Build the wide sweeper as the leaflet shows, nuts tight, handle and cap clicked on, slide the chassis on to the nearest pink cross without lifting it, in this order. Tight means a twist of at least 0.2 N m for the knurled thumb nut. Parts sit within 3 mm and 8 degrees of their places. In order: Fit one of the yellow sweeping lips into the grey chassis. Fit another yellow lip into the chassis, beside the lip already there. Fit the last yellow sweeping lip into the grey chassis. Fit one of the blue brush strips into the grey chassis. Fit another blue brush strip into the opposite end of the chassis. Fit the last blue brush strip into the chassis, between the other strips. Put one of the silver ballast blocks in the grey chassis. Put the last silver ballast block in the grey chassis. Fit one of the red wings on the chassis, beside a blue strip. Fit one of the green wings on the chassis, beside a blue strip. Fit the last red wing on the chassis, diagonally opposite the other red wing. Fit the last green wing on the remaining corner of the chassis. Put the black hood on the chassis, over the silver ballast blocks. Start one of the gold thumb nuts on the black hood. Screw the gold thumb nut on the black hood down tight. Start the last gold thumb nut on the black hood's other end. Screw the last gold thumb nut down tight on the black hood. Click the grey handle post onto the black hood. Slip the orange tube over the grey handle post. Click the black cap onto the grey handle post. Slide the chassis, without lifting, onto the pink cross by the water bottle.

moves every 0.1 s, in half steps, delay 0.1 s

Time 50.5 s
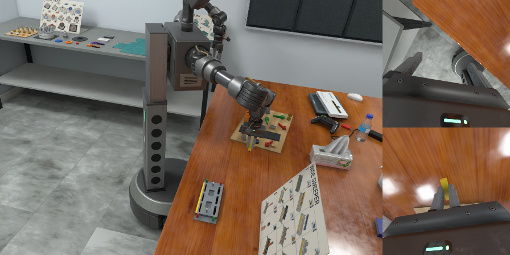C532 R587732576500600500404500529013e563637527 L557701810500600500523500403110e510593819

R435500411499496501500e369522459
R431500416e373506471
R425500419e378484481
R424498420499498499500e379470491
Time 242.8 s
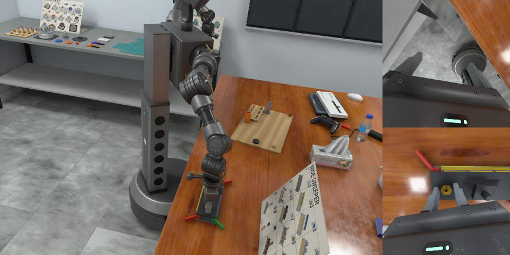C532 R530737476500600500488500599034e511628523 L537701818500600500536500407110e489592821

R500498500500390500500
R500498500502390499500
R500498500502390499500
R500500500499390498500
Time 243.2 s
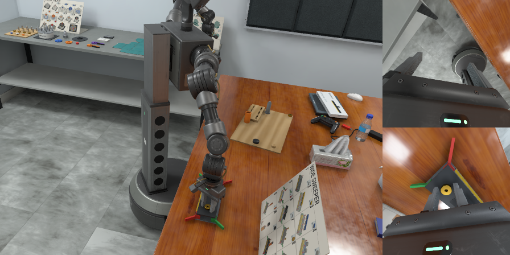C532 R530737476500600500419500559034e517623523 L537701818500600500536500407110e489592821

R500500500499390498500
R500500500500390500500
R500498500500388500500
R500498500500388500500
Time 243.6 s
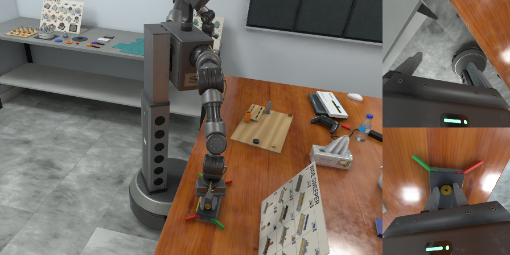C532 R530737476500600500402500482034e524620523 L537701818500600500536500407110e489592821

R500500500500390500500
R500500500500392500500e518500501
R500498500499392498500e503498500
R500498500500398497500e498498501
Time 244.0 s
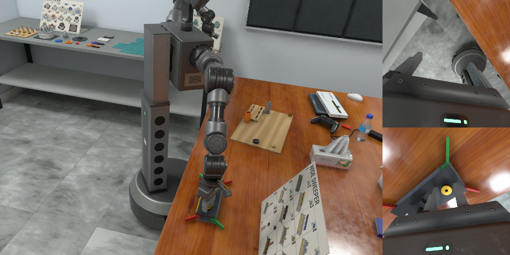C532 R530736476499600500457500410034e531619523 L537701818500600500536500407110e489592821

R497500500500436500500
R500500500500476500500
hold
R500500500500500500466
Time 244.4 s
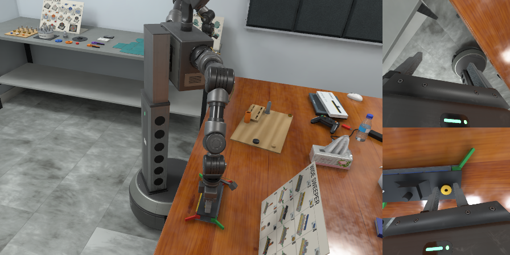C532 R530736476500600500495500400034e532620523 L537701818500600500536500407110e489592821

hold
hold
hold
hold
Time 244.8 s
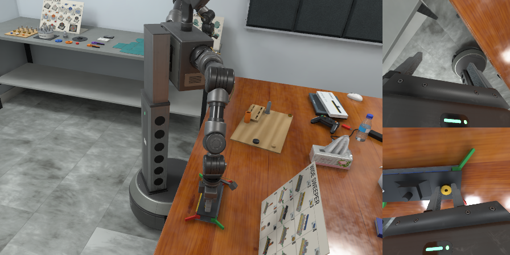C532 R530736476500600500495500400024e532620523 L537701818500600500536500407110e489592821

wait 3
R500506500
R500510500500508500500e486506498
R500512500500546500500e465508498
R500512500500588500500e455510498
R500512500502608499500
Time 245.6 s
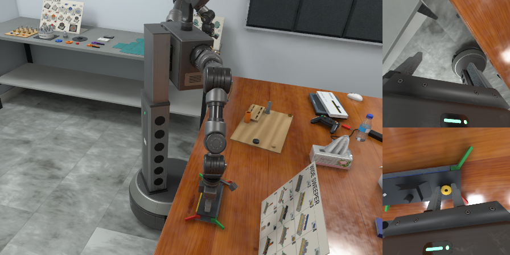C532 R530736476500600499481499402024e528620523 L537702818500600500536500407110e489592821

R500512500502612499500
R500512500500612500500
R500512500500610500500
R500512500502612499500
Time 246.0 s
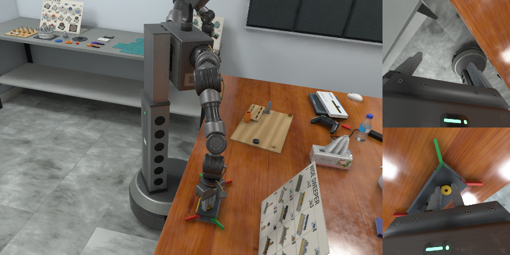C532 R530736476500600499411500455024e518623523 L537702818500600500536500407110e489592821

R500512500502612499500
R500512500503612500500
R500512500503612500500
R500512500500612500500
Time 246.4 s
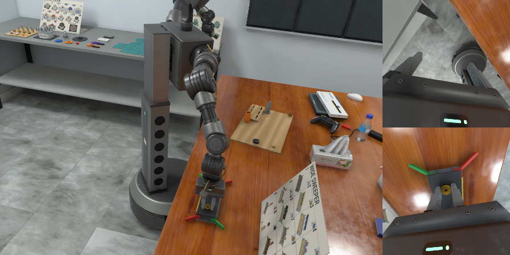C532 R530737476500600500403500525024e513626523 L537702818500600500536500407110e489592821

R500512500500612500500
R500512500502612499500
R500512500502612499500
R500512500502604499500
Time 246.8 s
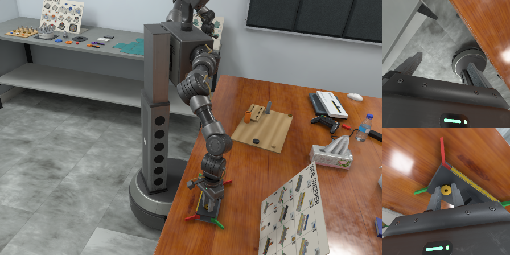C532 R530737476500600499453501588024e508632524 L537702818500600500536500407110e489592821

R500512500502594499500
R500512500502592499500
R500512500500592500500
R500512500501592502500
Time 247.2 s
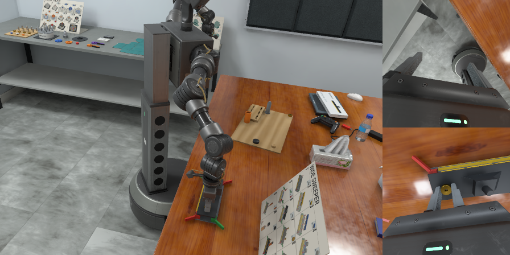C532 R530737476500600499531501595024e504639524 L537702818500600500536500407110e489592821

R500512500502592499500
R500512500502592499500
R500512500502592499500
R500512500502594499500e500512500
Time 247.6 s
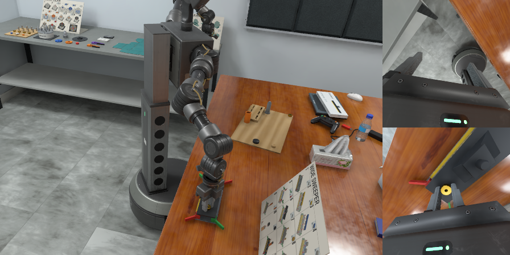C532 R530737476500600499583500555024e503645525 L537702818500600500536500407110e489592821

R500512500500592500500e500506500
R500512500500590500500e500506500
R500512500502594499500e500514500
R500512500502594499500
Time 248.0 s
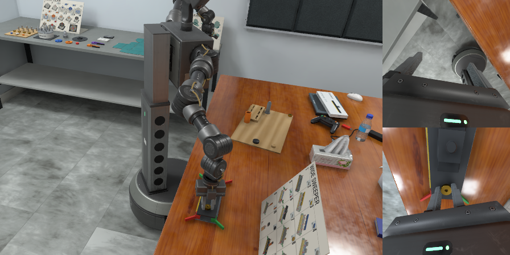C532 R530737476500600499600500500025e503645525 L537702818500600500536500407110e489592821

R500512500502588499500
R500510500500556500500
R500508500500522500500
hold
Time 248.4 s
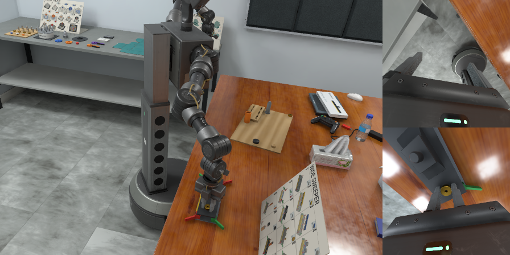C532 R530737476500600500584500446025e502648525 L537701818500600500536500407110e489592821

hold
R500504500
R500504500501500502512
hold
R500502500
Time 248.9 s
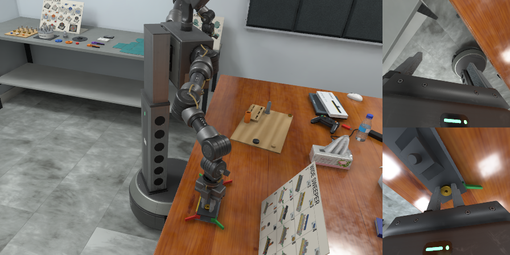C532 R530738476500600500583500444027e502649525 L537701818500600500536500407110e489592821

hold
hold
R500490500
R500478500e497478497
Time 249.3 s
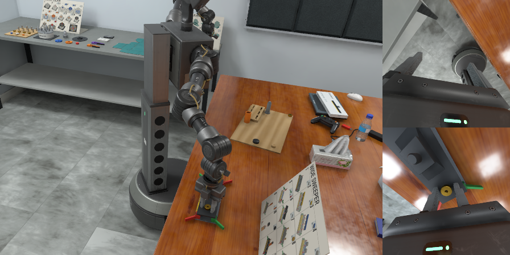C532 R530738476499600500583500445037e502648525 L537701818500600500536500407110e489592821

R500464500e494462499
R500454500e494454499
R500458500e497458500
R500472500e500468500
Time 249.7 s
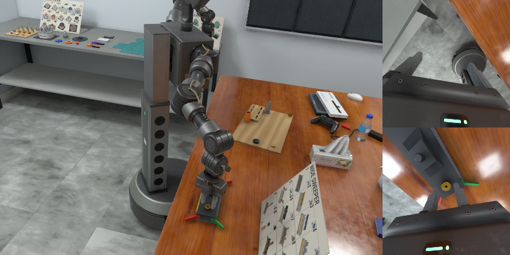C532 R530729476499600500583500445037e501640525 L537701818500600500536500407110e489592821

R500486500
hold
hold
hold
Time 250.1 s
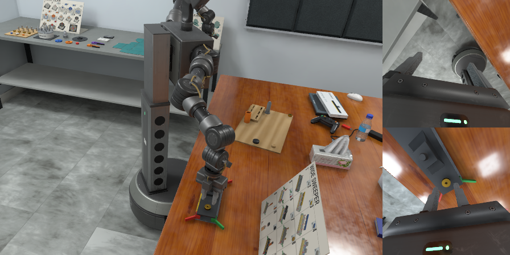C532 R530727476499600500583500445037e501637525 L537701818500600500536500407110e489592821

B500500505
B500500519
R503500500 L498500501 B500500537
R504500502 B500500551
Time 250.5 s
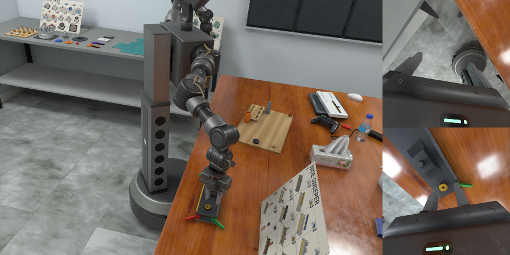C532 R537727477500600500585500448037e504637525 L532701820500600500540500408110e486592821

R502498503 L497502502 B500500556
R501498502 B500500551
B500500537
L502498499 B500500519
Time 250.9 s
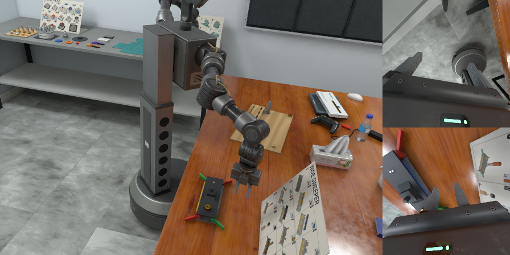C532 R569726489499600500593500462037e530637531 L506702825500600500554500416110e458592818

R496502497 L504498498
hold
L502500499
hold
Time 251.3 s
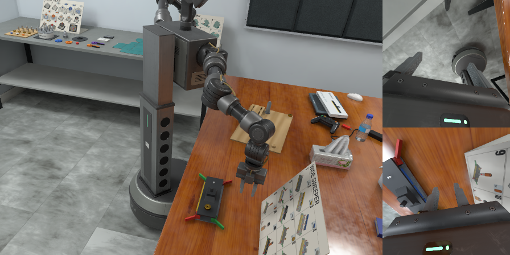C532 R570727489499600500593501463037e531637531 L505701825500600500555500417110e457592818

hold
hold
R504502507500494500500
R507504514500488500500
